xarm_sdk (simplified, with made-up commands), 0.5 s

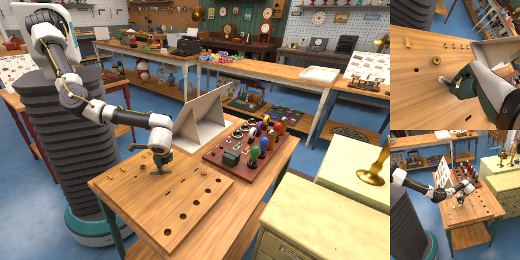R 333 -528 16, -2 -10 -100, 23 97 -10, 0, tips 15 36 124, 16 58 125, 6 44 71, -10 40 62, -21 39 56. Base. Camera 236 -1169 597, 31 80 -51, 94 -35 1
arm.set_servo_cartesian([333.1, -527.9, 16.2, -174.3, 0.0, 166.4])
arm.set_gripper_position(0)
arm.move_thumb(15.5, 36.3, 124.3)
arm.move_index(15.9, 58.5, 125.4)
arm.move_middle(6.1, 43.6, 71.1)
arm.move_ring(-9.5, 39.9, 62.4)
arm.move_little(-21.0, 39.4, 56.0)
base.move(0.0, 0.0, 0.0)

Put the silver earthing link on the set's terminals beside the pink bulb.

arm.set_servo_cartesian([310.8, -544.7, 48.4, -174.0, -0.2, 173.1])
arm.set_gripper_position(1)
arm.move_thumb(16.3, 47.5, 120.7)
arm.move_index(17.9, 46.8, 121.6)
arm.move_middle(6.2, 43.8, 65.2)
arm.move_ring(-9.4, 40.8, 57.6)
arm.move_little(-21.1, 41.0, 51.9)
base.move(-0.2, 0.1, 0.0)
